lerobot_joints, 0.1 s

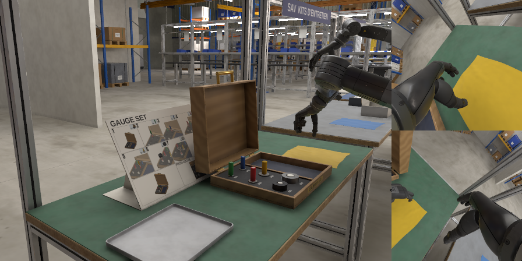R joints 7 131 26 102 -60 68 -152, 436 -335 389, 0 1 -100, 100 0 0, 96, tips 15 -12 123, 21 106 124, 4 106 125, -13 107 122, -28 104 102. L joints 118 4 -110 98 72 -53 71, 470 -129 112, 1 1 -100, -84 55 0, 73, tips 15 -3 124, 23 -91 126, 7 -90 125, -10 -40 66, -21 -39 59. Torso joints 216. Base. Camera 265 1437 473, 43 -87 -23, -90 -44 0
{"right_j1.pos": 6.6, "right_j2.pos": 131.2, "right_j3.pos": 26.3, "right_j4.pos": 101.6, "right_j5.pos": -60.2, "right_j6.pos": 68.1, "right_j7.pos": -151.9, "right_grip.pos": 100, "right_thumb_x.pos": 14.9, "right_thumb_y.pos": -12.0, "right_thumb_z.pos": 123.1, "right_index_x.pos": 21.1, "right_index_y.pos": 105.6, "right_index_z.pos": 124.2, "right_middle_x.pos": 3.9, "right_middle_y.pos": 106.3, "right_middle_z.pos": 125.3, "right_ring_x.pos": -12.6, "right_ring_y.pos": 106.7, "right_ring_z.pos": 121.6, "right_little_x.pos": -28.2, "right_little_y.pos": 104.3, "right_little_z.pos": 102.2, "left_j1.pos": 117.8, "left_j2.pos": 4.4, "left_j3.pos": -109.7, "left_j4.pos": 97.9, "left_j5.pos": 72.2, "left_j6.pos": -53.0, "left_j7.pos": 71.4, "left_grip.pos": 76, "left_thumb_x.pos": 15.0, "left_thumb_y.pos": -2.7, "left_thumb_z.pos": 124.5, "left_index_x.pos": 23.5, "left_index_y.pos": -90.6, "left_index_z.pos": 125.6, "left_middle_x.pos": 6.7, "left_middle_y.pos": -90.3, "left_middle_z.pos": 125.4, "left_ring_x.pos": -10.2, "left_ring_y.pos": -39.9, "left_ring_z.pos": 65.8, "left_little_x.pos": -21.4, "left_little_y.pos": -39.0, "left_little_z.pos": 59.2, "t1.pos": 216.3, "forward.pos": 0.0, "left.pos": 0.0, "turn_left.pos": 0.0}

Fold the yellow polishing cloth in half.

{"right_j1.pos": 6.6, "right_j2.pos": 131.4, "right_j3.pos": 26.4, "right_j4.pos": 101.6, "right_j5.pos": -60.2, "right_j6.pos": 68.1, "right_j7.pos": -151.8, "right_grip.pos": 100, "right_thumb_x.pos": 14.9, "right_thumb_y.pos": -12.0, "right_thumb_z.pos": 123.1, "right_index_x.pos": 21.1, "right_index_y.pos": 105.6, "right_index_z.pos": 124.3, "right_middle_x.pos": 3.9, "right_middle_y.pos": 106.3, "right_middle_z.pos": 125.3, "right_ring_x.pos": -12.6, "right_ring_y.pos": 106.7, "right_ring_z.pos": 121.6, "right_little_x.pos": -28.2, "right_little_y.pos": 104.3, "right_little_z.pos": 102.2, "left_j1.pos": 117.9, "left_j2.pos": 4.6, "left_j3.pos": -109.7, "left_j4.pos": 98.0, "left_j5.pos": 72.1, "left_j6.pos": -52.9, "left_j7.pos": 71.4, "left_grip.pos": 76, "left_thumb_x.pos": 14.9, "left_thumb_y.pos": -2.8, "left_thumb_z.pos": 124.5, "left_index_x.pos": 23.4, "left_index_y.pos": -90.6, "left_index_z.pos": 125.7, "left_middle_x.pos": 6.6, "left_middle_y.pos": -90.5, "left_middle_z.pos": 125.4, "left_ring_x.pos": -10.2, "left_ring_y.pos": -39.9, "left_ring_z.pos": 66.0, "left_little_x.pos": -21.0, "left_little_y.pos": -39.1, "left_little_z.pos": 59.1, "t1.pos": 216.3, "forward.pos": -4.8, "left.pos": -17.1, "turn_left.pos": 0.3}
